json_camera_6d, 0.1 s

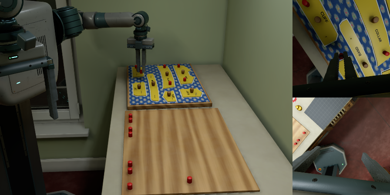R -265 53 716, 2 91 42, -79 27 -55, 128. L -26 -143 1719, 1 91 41, 96 10 -25, 14. Base. Camera 677, -2 -91 -42
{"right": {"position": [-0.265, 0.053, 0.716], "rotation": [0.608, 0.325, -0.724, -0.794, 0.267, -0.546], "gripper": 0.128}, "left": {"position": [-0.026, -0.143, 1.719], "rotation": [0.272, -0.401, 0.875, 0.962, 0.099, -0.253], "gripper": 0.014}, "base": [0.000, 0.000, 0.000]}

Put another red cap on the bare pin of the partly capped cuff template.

{"right": {"position": [-0.265, 0.053, 0.716], "rotation": [0.608, 0.325, -0.724, -0.794, 0.267, -0.547], "gripper": 0.128}, "left": {"position": [-0.049, -0.164, 1.776], "rotation": [0.204, -0.415, 0.887, 0.979, 0.073, -0.190], "gripper": 0.000}, "base": [0.000, 0.000, 0.000]}
